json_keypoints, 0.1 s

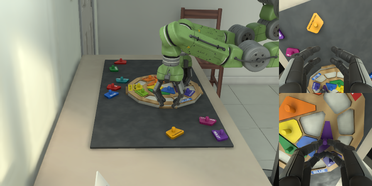R 462 38 46, 0 -1 -100, -87 -49 1, 7, tips 18 -12 146, 18 10 146, -18 5 143, -18 -5 143. L 491 316 94, 0 0 -100, 100 -9 0, 28, tips 18 22 147, 18 -22 147, -18 -21 147, -18 21 146. Base. Camera 430 1423 632, 14 -90 -42, -99 -16 2
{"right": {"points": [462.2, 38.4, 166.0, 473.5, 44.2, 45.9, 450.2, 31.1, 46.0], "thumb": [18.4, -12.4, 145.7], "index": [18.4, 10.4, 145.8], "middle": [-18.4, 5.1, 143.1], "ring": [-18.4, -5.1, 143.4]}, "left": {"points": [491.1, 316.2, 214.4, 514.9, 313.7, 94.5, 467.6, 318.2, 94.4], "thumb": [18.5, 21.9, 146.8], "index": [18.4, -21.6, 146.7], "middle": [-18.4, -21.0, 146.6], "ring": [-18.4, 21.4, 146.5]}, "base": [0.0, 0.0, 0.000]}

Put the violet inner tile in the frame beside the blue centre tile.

{"right": {"points": [462.2, 38.3, 165.6, 470.6, 42.4, 45.5, 453.1, 32.6, 45.6], "thumb": [18.4, 4.8, 136.8], "index": [18.4, -17.5, 130.0], "middle": [-18.4, -14.9, 132.0], "ring": [-18.4, 14.9, 132.3]}, "left": {"points": [491.2, 316.2, 214.2, 515.1, 313.8, 94.3, 467.7, 318.2, 94.2], "thumb": [18.5, 21.8, 146.7], "index": [18.4, -21.4, 146.7], "middle": [-18.4, -21.3, 146.7], "ring": [-18.4, 21.5, 146.4]}, "base": [0.1, 0.0, 0.000]}
